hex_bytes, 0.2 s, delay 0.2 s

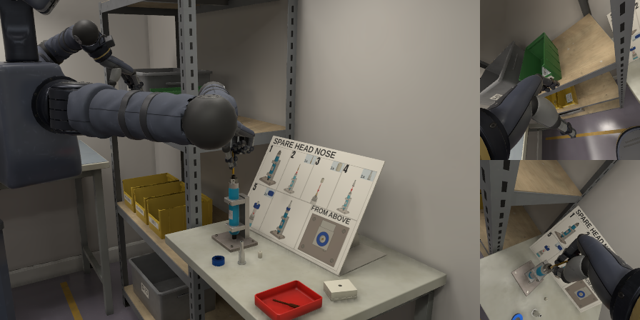R -18 298 1148, 2 100 4, 52 -4 85, 0, tips 15 34 124, 17 51 126, 6 44 69, -10 41 61, -21 40 56. L -362 144 1372, 0 100 0, -71 0 -71, 96, tips 15 12 123, 21 -106 124, 4 -106 125, -13 -107 122, -28 -104 102. Base. Camera 532, 0 25 97, 100 1 0

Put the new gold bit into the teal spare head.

80580583880780D801FFF800800800800800800800800800800800800800800800800800800800800800000800800800800800800800800800800800800800800800800800800
